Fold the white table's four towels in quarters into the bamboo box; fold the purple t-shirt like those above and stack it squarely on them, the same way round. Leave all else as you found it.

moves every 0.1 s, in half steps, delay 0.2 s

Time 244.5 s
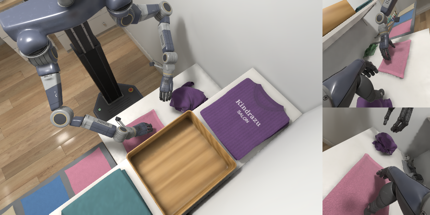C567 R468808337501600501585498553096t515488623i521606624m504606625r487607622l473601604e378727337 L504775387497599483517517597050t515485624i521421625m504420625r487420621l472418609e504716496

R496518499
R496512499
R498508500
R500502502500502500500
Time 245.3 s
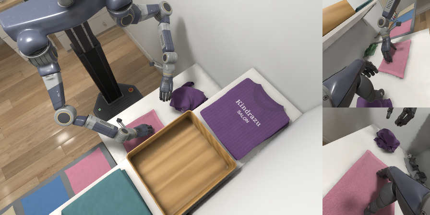C567 R468813337500600500587500550096t515488623i521606624m504607625r487607622l473601604e379728338 L504775387497599483517517597050t515485624i521421625m504420625r487420621l472418609e504716496

R495498505500522498500
R494498507500524500500
R494500507500524500500
R495500505500522500500e490490491
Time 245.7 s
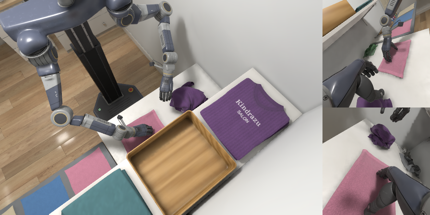C567 R467813338501600500593499537096t515488623i521606624m504607625r487607622l473601604e375729338 L504775387497599483517517597050t515485624i521421625m504420625r487420621l472418609e504716496

R494500507500522500500
R494498509500524500500
R493498511500524500500
R494498509500524500500
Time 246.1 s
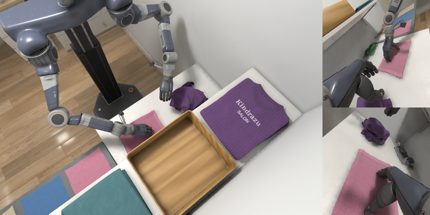C567 R466813340501600500598499518096t515488623i521606624m504607625r487607622l473601604e372726335 L504775387497599483517517597050t515485624i521421625m504420625r487420621l472418609e504716496

R493500511500524500500
R493500513500524500500
R493500513500524500500m500499500
R491498510500524500500
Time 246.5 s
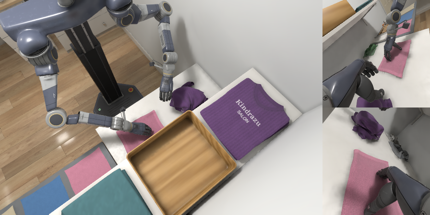C567 R465813341501600499600499502096t515488623i521606624m504607625r487607622l473601604e370725335 L504775387497599483517517597050t515485624i521421625m504420625r487420621l472418609e504716496

R491498510500524500500
R491500510500524500500
R493500511500522500500e487534538
R493500511500522500500e489530538
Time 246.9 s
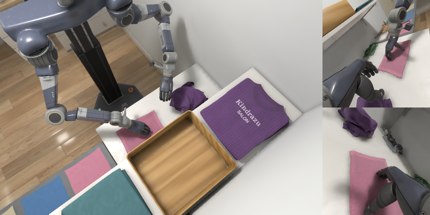C567 R464813344501600500598499482096t515488623i521606624m504606625r487607622l473601604e363736344 L504775387497599483517517597050t515485624i521421625m504420625r487420621l472418609e504716496

R491500512500524500500e490532543
R491498512498524500500
R491500512498522500500
R490500514500522500500
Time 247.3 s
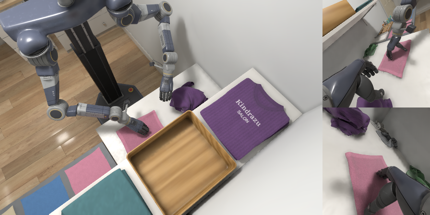C567 R463813346501600500594499466096t515488623i521606624m504606625r487607622l473601604e361742351 L504775387497599483517517597050t515485624i521421625m504420625r487420621l472418609e504716496

R490498514500524500500
R490498516500524500500
R488500516500522500500
R487500518500522500500
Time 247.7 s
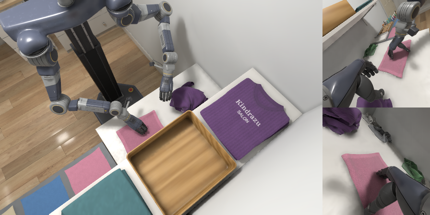C567 R461813349501600499585499448096t515488623i521606624m504606625r487607622l473601604e359749365 L504775387497599483517517597050t515485624i521421625m504420625r487420621l472418609e504716496

R487500519500524502500
R487500521500524502500e503512538
R487500521500522500500
R487500521498522500500
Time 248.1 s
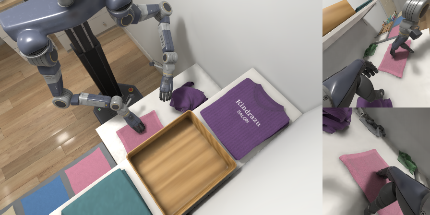C567 R458813353501600499575499433096t515488623i521606624m504606625r487607622l473601604e360753374 L504775387497599483517517597050t515485624i521421625m504420625r487420621l472418609e504716496

R487500521500522500500
R487500519500520500500
R487500518500518500500
R491498512500512500500
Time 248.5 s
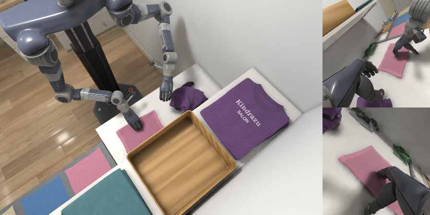C567 R456813358501600499563498422096t515488623i521606624m504606625r487607622l473601604e360755383 L504775387497599483517517597050t515485624i521421625m504420625r487420621l472418609e504716496

R492498508500506500500
hold
R496500501500502500500
hold
